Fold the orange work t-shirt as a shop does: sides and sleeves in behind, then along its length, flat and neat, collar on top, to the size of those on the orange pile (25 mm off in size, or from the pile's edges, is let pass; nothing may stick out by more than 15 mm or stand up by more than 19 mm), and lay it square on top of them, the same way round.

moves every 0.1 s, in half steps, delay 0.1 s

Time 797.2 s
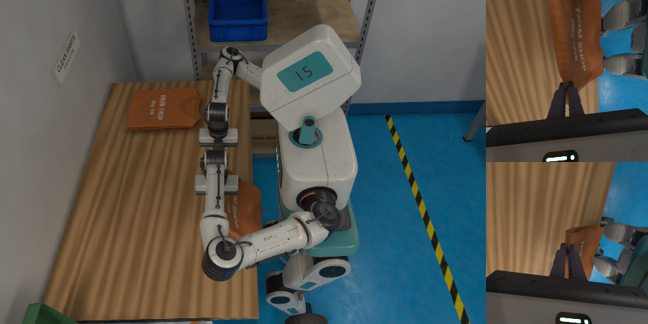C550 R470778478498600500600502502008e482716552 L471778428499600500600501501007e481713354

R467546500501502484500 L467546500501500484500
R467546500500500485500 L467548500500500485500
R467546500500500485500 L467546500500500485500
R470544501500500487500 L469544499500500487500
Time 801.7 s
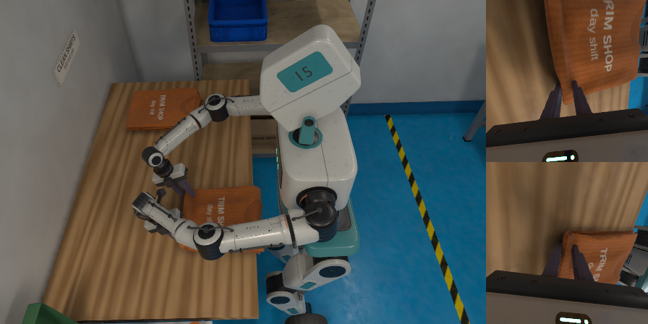C550 R438823478539592500592461501025e470744522 L439823428539592501592461501023e471744383

R494500501498500505500 L491498500501500506500
R489500501499500507500 L488498499499500507500
R484498499500500509500 L485498500500500509500e499486494
R481496498500500509500 L483498501500500509503
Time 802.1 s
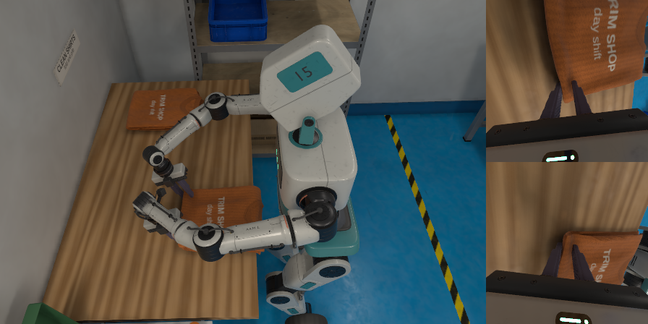C550 R436823478534594500594466501025e470743524 L437823428534594501594466502023e471743381

R480498500500500509500 L482496499500500509500
R480498500500500509500 L480496500500500509500
R479496499501500511500 L478496499501500511500
R478496499501500511500e498486501 L478496499501500511500
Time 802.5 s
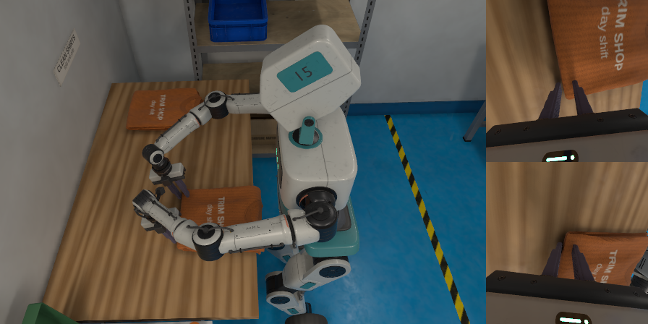C550 R432822478527596500596473501024e470742524 L432822428527596501596473502026e471740381

R476494500499500512500 L477496498499500512500
R477494498499500512500 L475496498500500513500
R482492499500500513500 L480492500500500513500
R485488500500500513505 L487488500499500512503
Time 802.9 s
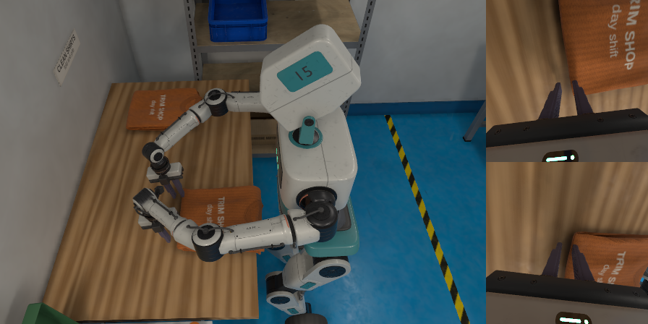C550 R427821477519598500598481501024e470739525 L427821427518598501598482502026e471739379

R491478500500500513500 L492478502500500513500
R496468500499500516510 L495468498499500518508
R497458499499500518500 L497458499499500518500
R498454501499500518506 L500454500500500515506e505464469
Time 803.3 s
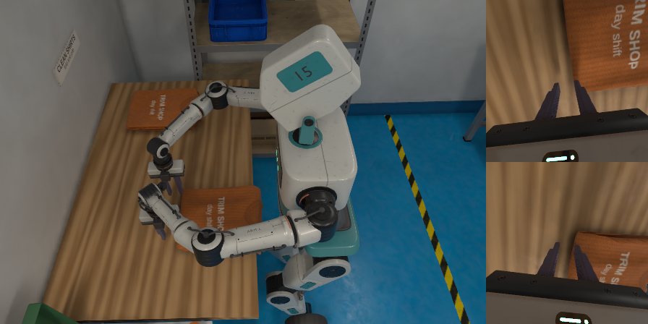C550 R425815478506600500600494501034e471736531 L425815427506600500600494502034e471735374

R512458501500500513500 L509458500501500513500
R527464501499500507506 L526464499499500507506
R540466501500500504500e512474530 L540466501500500504500
R549468501500500504504e511474528 L549468501500500504503
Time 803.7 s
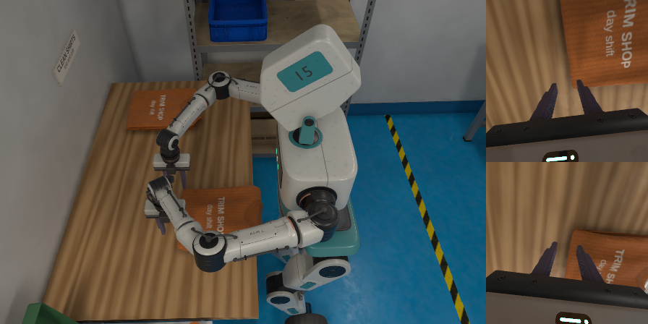C550 R429806478497600499600503501046e473730538 L429806427497600500600503502046e473728367

R547472502500500504500e513478529 L549472501500500504500
R540480501500500504500e510488522 L540480501500500504500
R522490501e507496510 L522490501
hold
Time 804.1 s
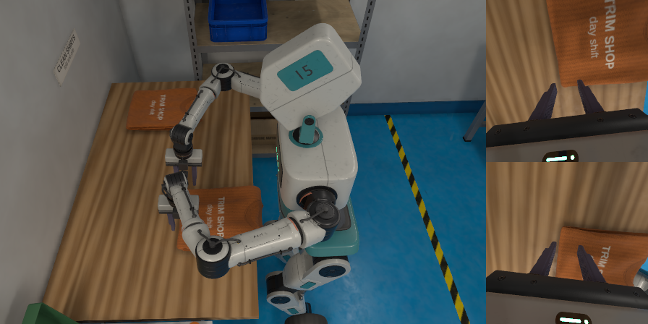C550 R438800478493600500600507501050e476725545 L439800428493600500600507502049e476723361

hold
L498498501500500500500
hold
L500500500
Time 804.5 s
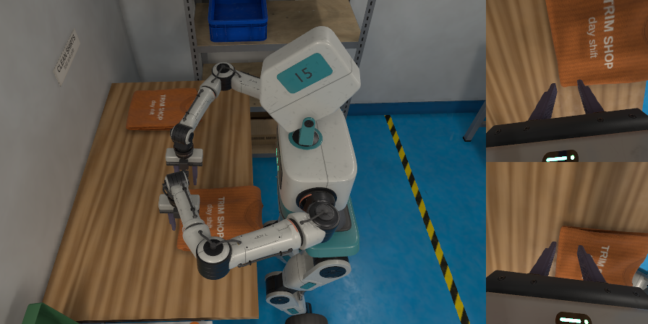C550 R438800478493600500600507501050e476725545 L439801428493600500600507502049e476723360

hold
R502500499
L500500500
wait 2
R527506496500500500503 L528506507500500500504
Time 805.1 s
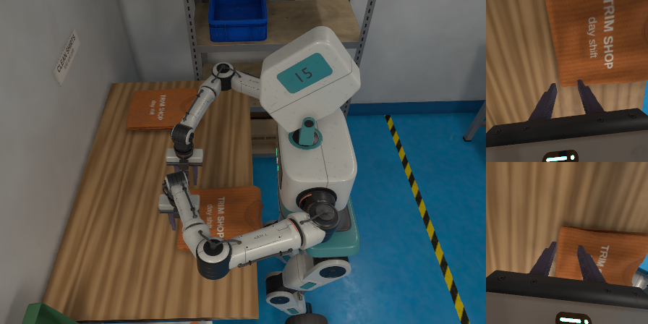C550 R439801478493600500600507501050e476725545 L439801428493600500600507502049e476723360

R557512494502500499507 L555512514499500498508
R574516492501500497500 L572514517
R580518492499500498510 L579516518499500498507
R582522491499500498500 L581520518e499502503
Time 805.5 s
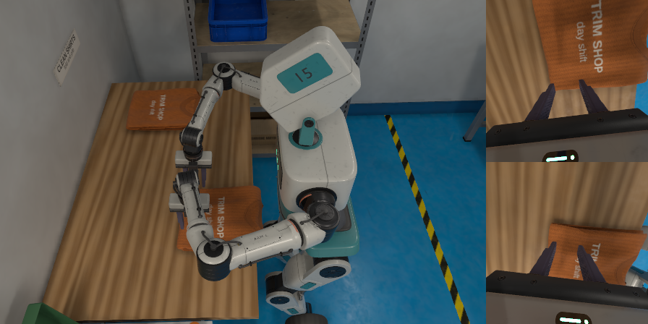C550 R449803476494600500600506501050e477726547 L449803430493600500600507502057e476724359

R578524492501500497500e501504502 L577526515501502497500e498502505
R572534498502500495500e498510496 L573536510500502496500e496514506
R566544500501500493500e499522503 L569546506501500493500
R555552501498500492500e499528503 L556550503500500491500
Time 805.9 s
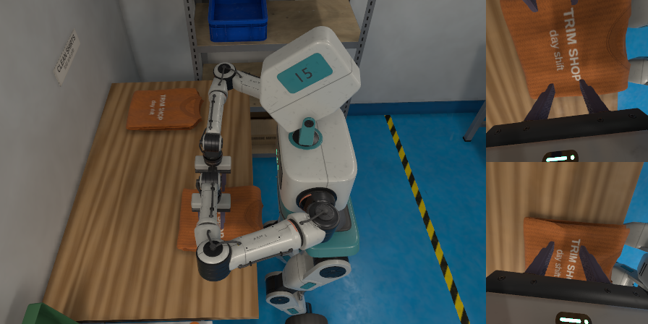C550 R468810475496600501600504501060e478729548 L469810433495600500600505501059e476727360

R542550500498500492500 L542548500501500493500
R525540502 L524540500500500496500
R509530500 L508532498
R500524500 L500526500
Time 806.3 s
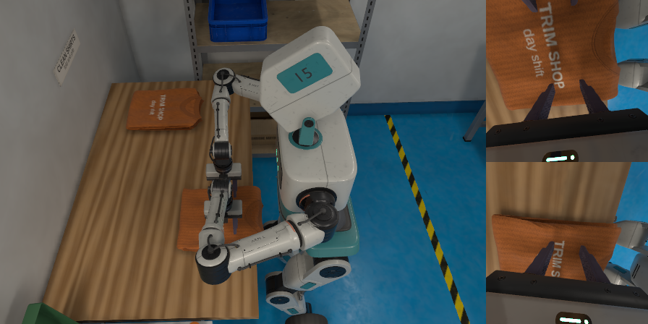C550 R476819475500600500600500501060e478734548 L476819433500600500600500501059e475732361

R500522500 L502522499
R502518499 L500516500
R502514499 L500514500
R500508500
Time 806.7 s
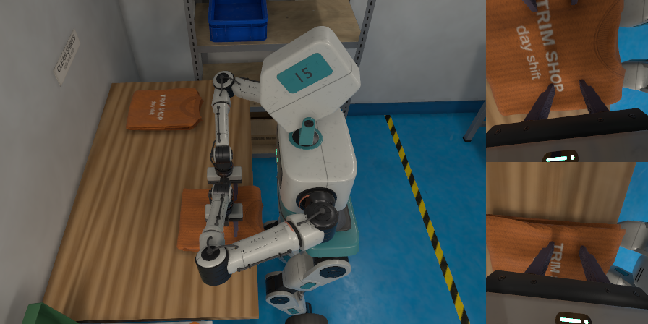C550 R476824475500600500600500501060e477737547 L476824433500600500600500501059e475735361

L500502500
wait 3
L500502500
R500502500
R500504500
L500504500
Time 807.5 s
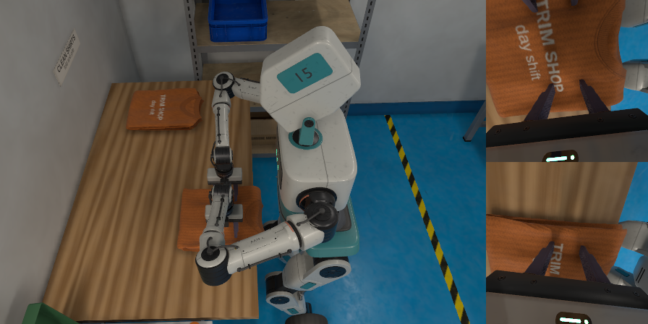C550 R476825475500600500600500501060e477737547 L476825433500600500600500501059e475736361

hold
R500504500
R503504501 L502502499
R505504502 L504502500
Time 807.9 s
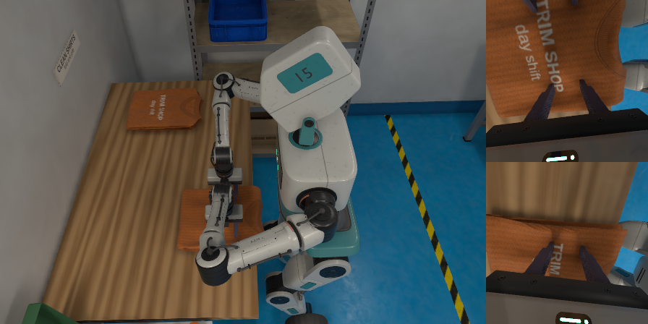C550 R476825475500600500600500501060e477738547 L476825433500600500600500501059e475736361

R509504500 L509504500
R513504500 L513504500
R516504501 L515502500
R514504502 L515504500
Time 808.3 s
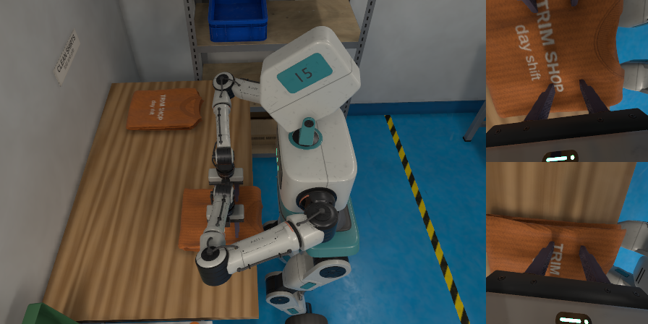C550 R477826474500600500600500501060e477738547 L478825433499600500600501501059e475736361

R514504502 L513504500
R514504502 L513502500
R514504502 L513504500
R512506501 L511504499
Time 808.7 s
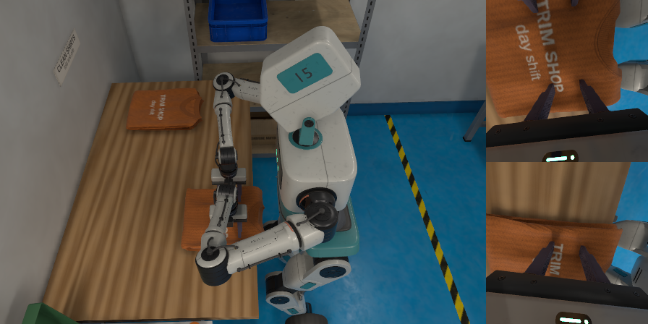C550 R480826475499600500600501501060e478738547 L481825433499600500600501501059e475736361

L508502498
R507504501
hold
L502504499
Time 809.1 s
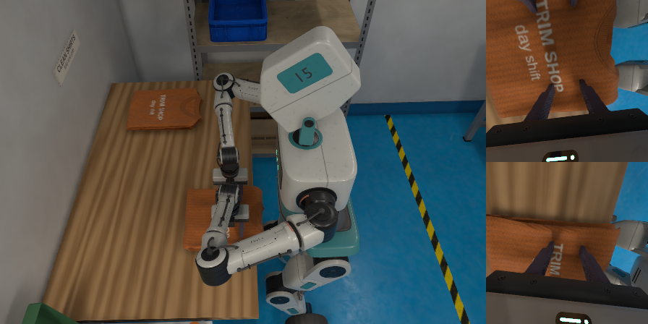C550 R481826475499600500600501501060e478738547 L482825433500600500600500501059e475736361

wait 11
R503502501 L502502499
R503492501502500499500 L502490499
R501478502 L500478500
R498468501 L497470499499500503500
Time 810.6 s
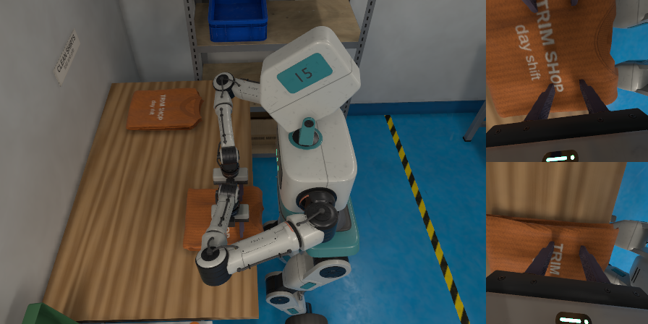C550 R481825475500600500600500501060e478738547 L482824433500600500600500501059e475736361

R494462501499500503503 L495464498500500504504
R482462499501500511500 L483462497501500511500
R468462502500500520510 L468464493499500518511
R454464506499500522500 L454464491499500521500
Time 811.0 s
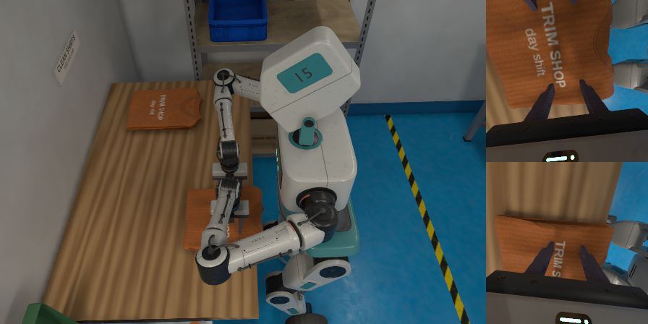C550 R479817475496600500600504501063e478733548 L480817433495600500600505501059e475731360

R444464508499500522505 L444464489499500522508
R445468506499500522500 L448468487499500522500
R456474505500500520500 L458474491499500521500
R475486503500500513500 L474484497500500513500
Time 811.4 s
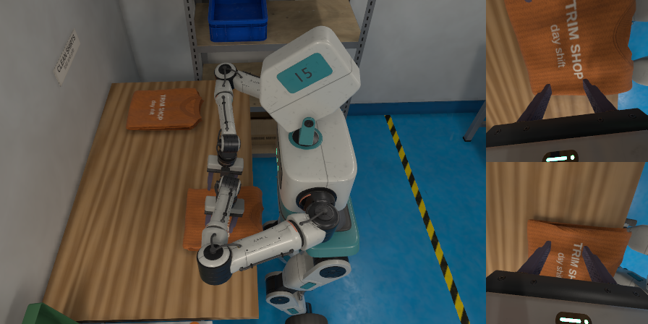C550 R467808476477597500597523501075e479728550 L468808430477597500597523501075e477725357

hold
hold
R500500500
hold
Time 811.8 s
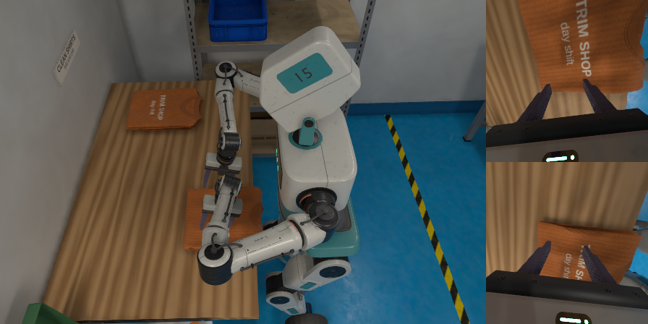C550 R465807477473596500596527501075e479728550 L466807430473596500596527501075e477725357

hold
L502502499
hold
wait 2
B497500500
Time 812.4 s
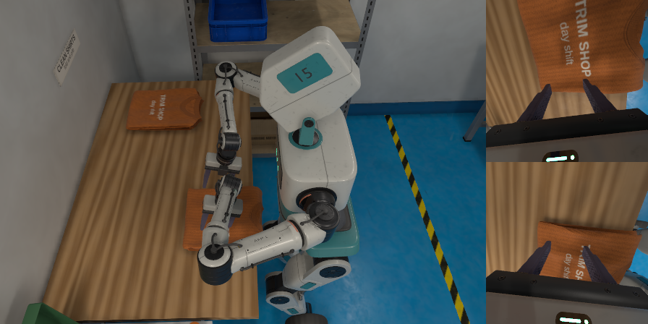C550 R465807477473596500596527501075e479728550 L466807430473596500596527501075e477725357

B489500500
B477500500
B466500500
B456500500
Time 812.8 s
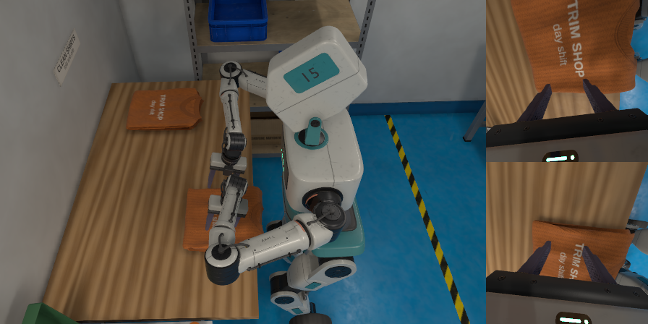C550 R472807477473596500596527501075e484728551 L473807430473596500596527501075e482725357

B448500500
B442500500
B439500500
B437500500
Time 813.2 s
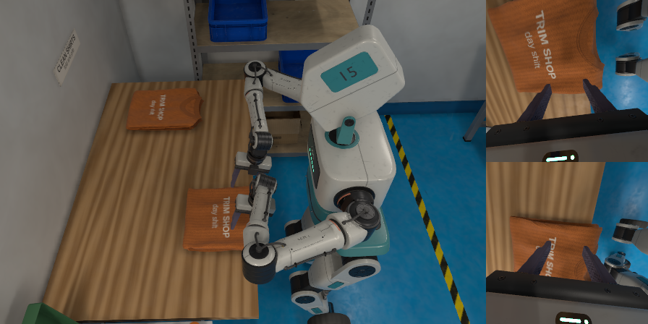C550 R496807477473596500596527501075e507728551 L497807430473596500596527501075e504725358

B437500499
B440500499
B446500500
B453500500
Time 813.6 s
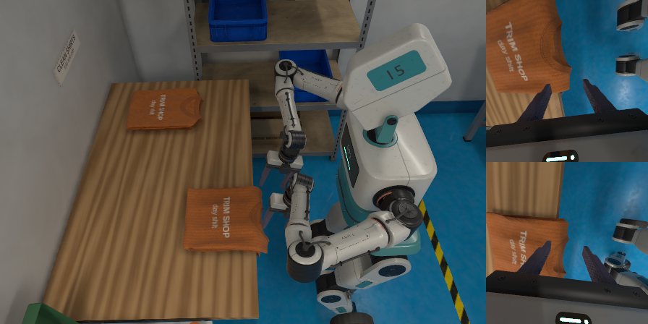C550 R524807478473596500596527501075e535728551 L524807431473596500596527501075e532725358

B461500500
B470500500
B482500500
B493500500
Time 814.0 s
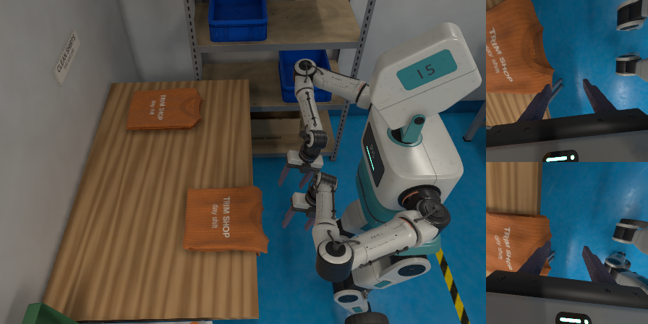C550 R540807478473596500596527501075e553728552 L541807431473596500596527501075e550725358

hold
hold
hold
hold
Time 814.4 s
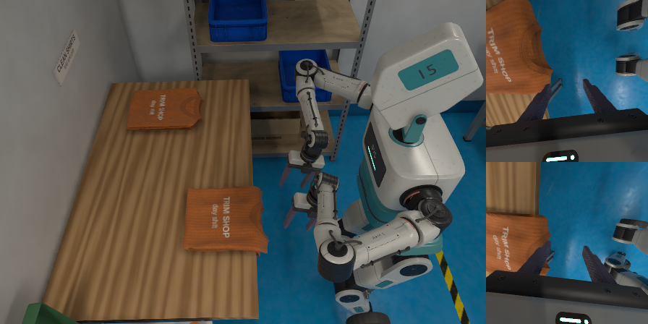C550 R540807478473596500596527501075e555728552 L541807431473596500596527501075e552725358

R495508503500500513500 L495506498500500513500
R488514503500500529503 L488514497498500529503
R486518504500500533500 L486518498498500534500
R484518503498500534505 L485520496499500531505
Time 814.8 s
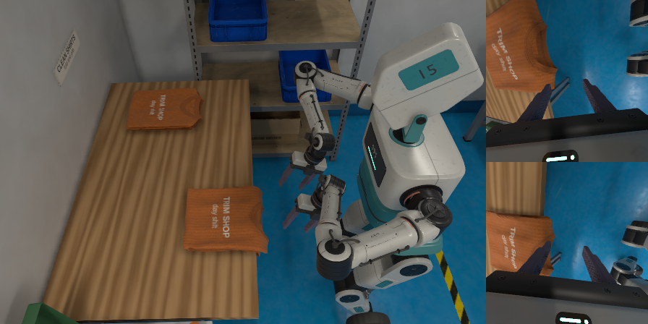C550 R539809478460592500592540501075e554729551 L539809431460591499591540501075e551726360

R485522505498500534500 L485522496499500531500
R485524505500500533506 L487522495500500533500
R484524503499500531500 L485522496500500533500
R484522503499500531500 L485524496500500533505
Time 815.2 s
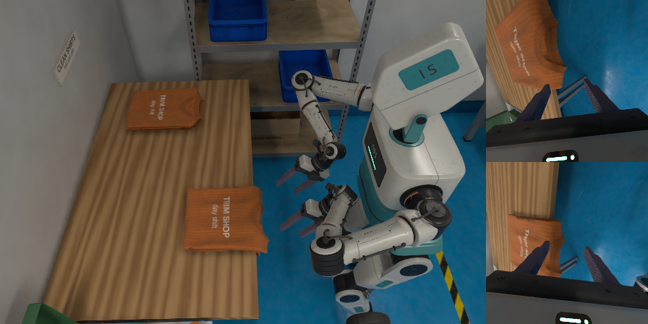C550 R535815479436577500577564501082e552740546 L536815429436577499577564501080e549735367

R484522503500500533500e494544472 L485524496500500533500e491544542
R484522503498500534505 L485522496497500532500
R485524500498500534500e505562478 L483524497497500532500
R485526500500500533500e515572484 L484526499500500533504
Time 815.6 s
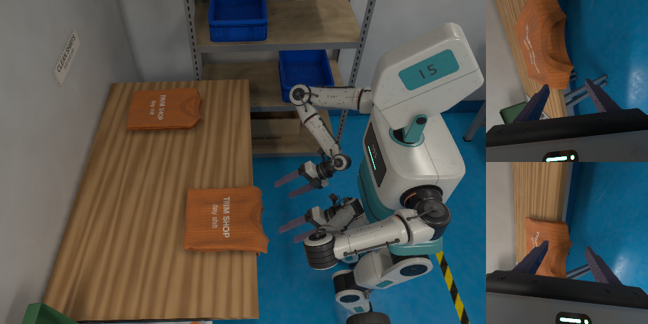C550 R532819480420560499560580500087e551748542 L533819429420561499561580500085e547743374

R485526500499500531500e522570490 L484526499500500533500e511564528
R484528499499498531505e525568493 L484528499499500531500e523574516
R484528499500498533500e530566493 L486530498499500531500e527574510
R484528499500500533500e533564491 L487528500499500531504e528572509
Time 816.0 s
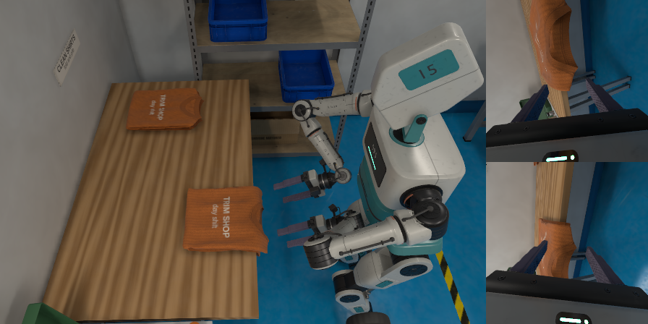C550 R529826480408539499539592501092e556763539 L529826428408539499539592501089e550757380

R486526498497500532500e533560489 L486526502499500531500e532568507
R488522499497500532500e535554490 L487524501499500531500e539568499
R491516500499500531500e537550489 L489516501499500531500e548568489
R493512499500498529503e535544490 L493512499498502529500e545560488
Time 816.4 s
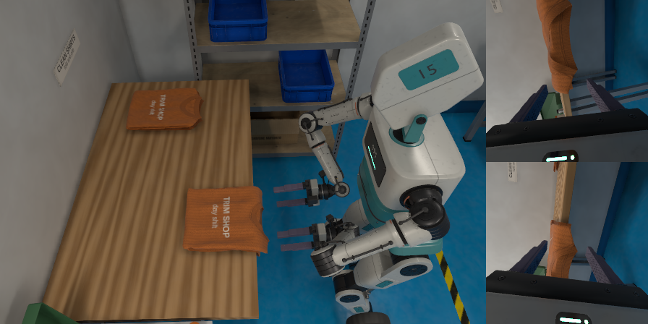C550 R526831480401514499514599500092e564777536 L526831429401514498514599500093e558773382

R496506500499498518500e520526495 L497508499499502518500e528534494
hold
hold
hold
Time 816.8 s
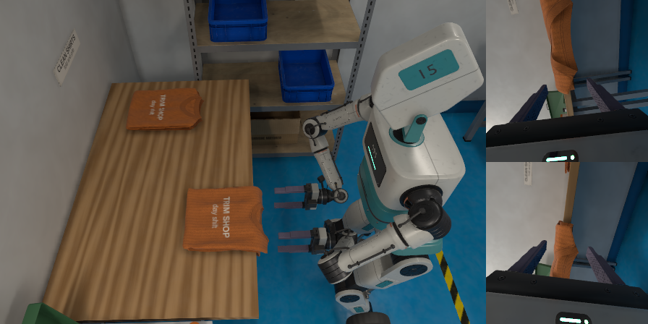C550 R525832480400503498503600500095e568783534 L526832429400503499503600500093e564782380

hold
R500500500
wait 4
R498500501 L498498501
hold
hold
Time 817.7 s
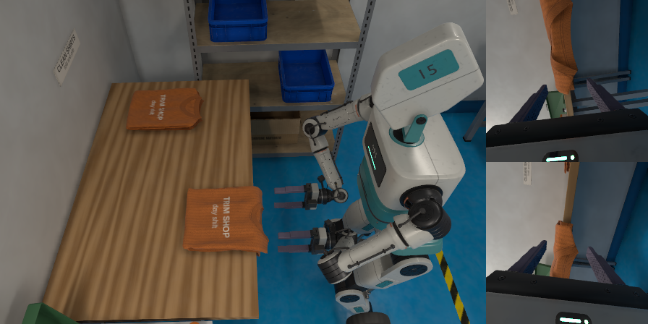C550 R525832480400503498503600500095e568783535 L525832429400503499503600500093e564781380

hold
R478496501e503498512 L479498492e501496484
R456494505e505494524 L455496488e501494469
R443494506502500499500e508494527 L443494487e505494463
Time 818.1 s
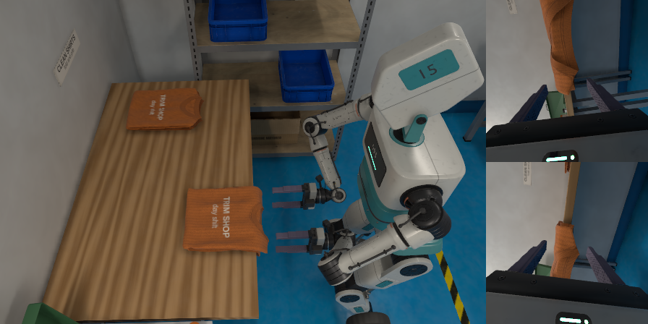C550 R520832481400503499503600500095e569782537 L520832427400503499503600500093e564780377

R437494507e511498528 L439494488e508496461
R434494504500500500500e507498519 L436494490500500500500e511500466
R434496500 L433496494e511502475
R439496497 L437496498e503496488
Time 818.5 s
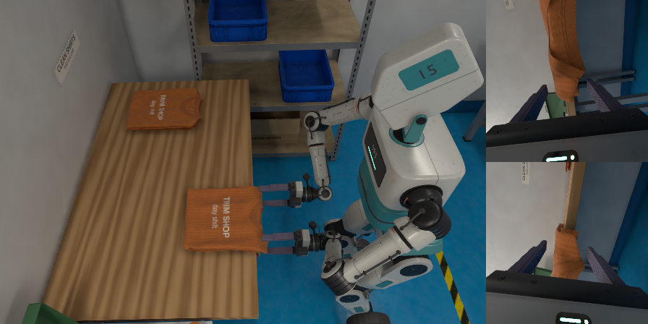C550 R507830482400503499503600500095e570782541 L508831426400503498503600500093e565780371

R446496497500500500495 L447496500500500500497e493490499
R460496499 L461496501
R475496498499500498490 L473496499500500500492
R482494499 L482494499
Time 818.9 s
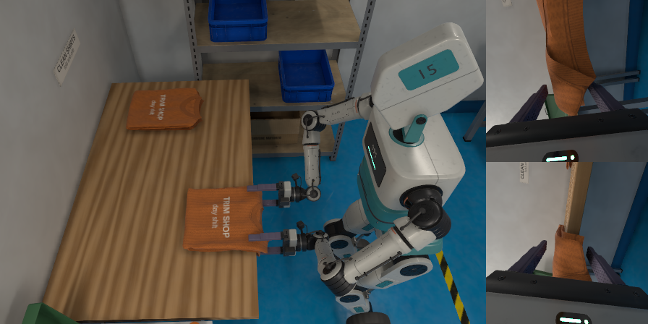C550 R496830482400503499503600500095e567780540 L497830426400503498503600500090e565779370

R487494500 L487494500
hold
hold
R500500500 L500500500
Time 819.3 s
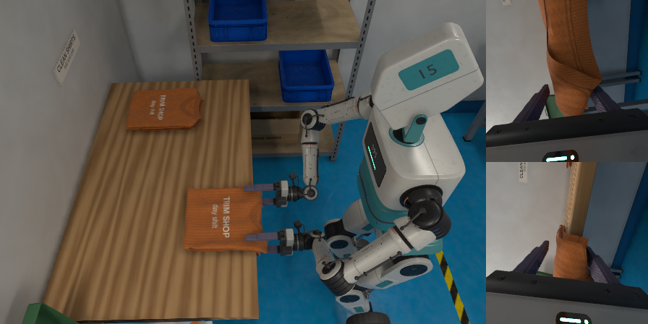C550 R494829482400504499504600500085e566779540 L495829426400503498503600500085e564778370

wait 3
R502500499 L503498501
R506498499 L507496501
R511496499500498500496 L509496500500502500496
R512496501 L511496499
R510496502 L511496499
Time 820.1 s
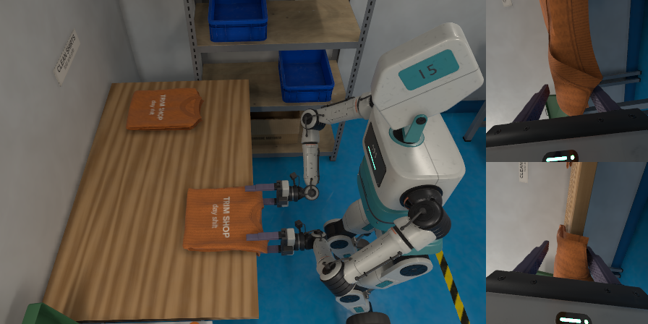C550 R495828481400504499504600500085e567778540 L496828426400503499503600500085e564778369

R512498501 L509496500
R511498499 L510496502
R511496499 L512496501
R512496501500500500497 L511496499500500500497
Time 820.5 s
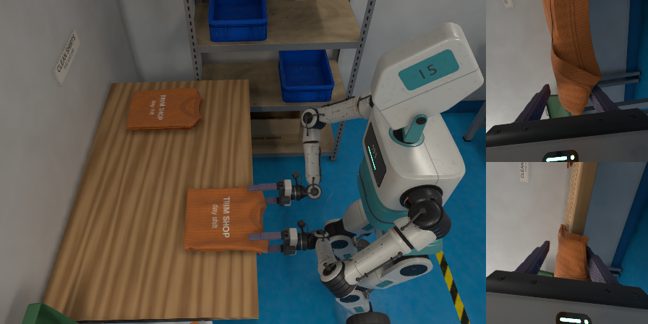C550 R498828482400504498504600500081e567778541 L498827426400503499503600500081e564778368

R512498501 L511498499
R511498499 L512498501
R511498499 L512498501
R509498500 L511498499
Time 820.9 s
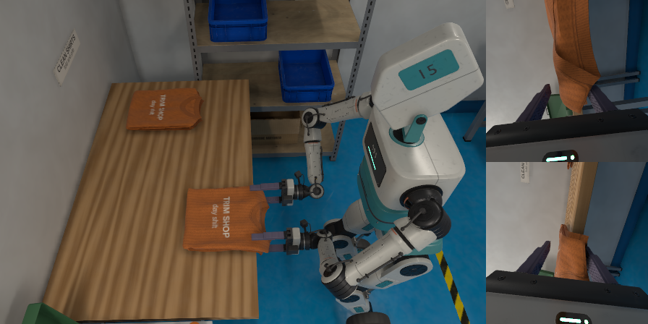C550 R500827482400504498504600500078e568779542 L501827426400503499503600500078e565778367

R510498502 L511498499
R512498501501500502497 L512498501500500500497
R511496499 L510498502e510508493
R511496499500500500490 L509498500500500500490e513510490
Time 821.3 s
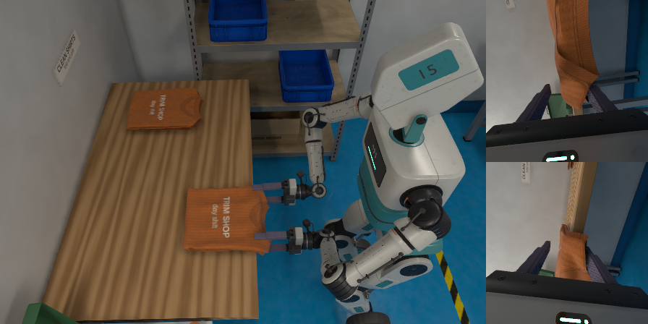C550 R503826482400503499503600500078e569779543 L503826426400503499503600500078e565778367

R509496500 L508496498e507504492
R505494502500500500491 L507492501500500500487
R503492501 L505492502
R502492499500500500491 L502492499500500500491
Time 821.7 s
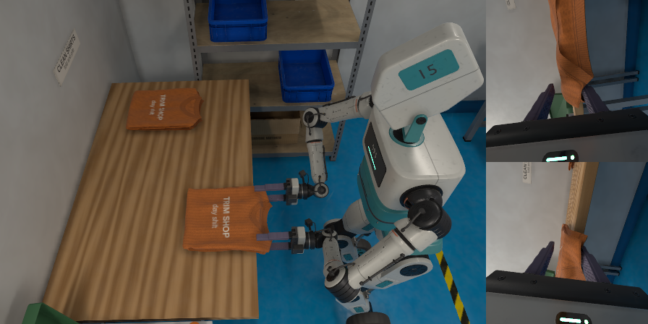C550 R504825482400503498503600500060e569779544 L505825426400504499504600500060e567780365

R502492499 L500492500
R500492500500500500494 L500492500500500500494
R500492500 L500492500
R500494500 L500494500
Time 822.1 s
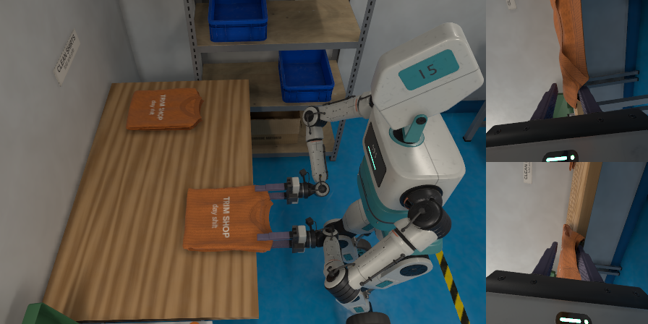C550 R505824482400503498503600500045e569778544 L506824426400504499504600500045e567779365

L500496500
hold
hold
hold
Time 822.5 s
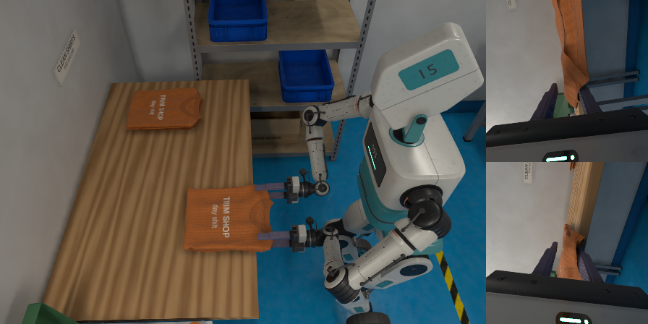C550 R505823482400503498503600500045e569778545 L506823426400504499504600500045e567779364

hold
R500504500500500500487 L499506498500500500487
R497508499498502501473 L497510499500500500473
R497510499 L498512501
R500510500500500500460 L500510500501500502465
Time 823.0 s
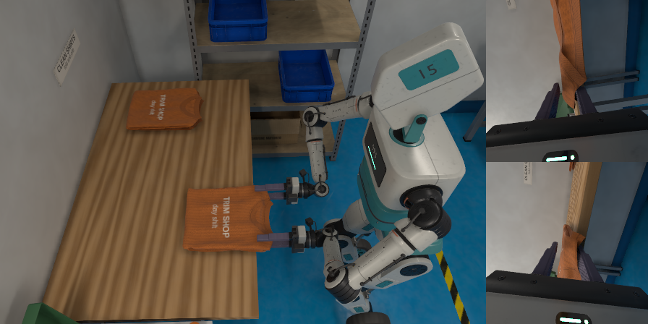C550 R504824482400503499503600500045e569779544 L505824426400504499504600500024e567779365

R503512501500500500465 L502510499
R502512499 L502512499
Re496498495
R500500500 L501500502
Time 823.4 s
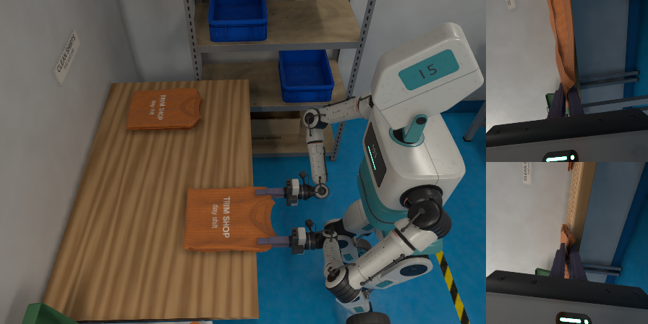C550 R505826482400503499503600500008e569780543 L505826426400503499503600500007e568780365

hold
hold
hold
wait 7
R498492501500500496500 L497492499500500496500
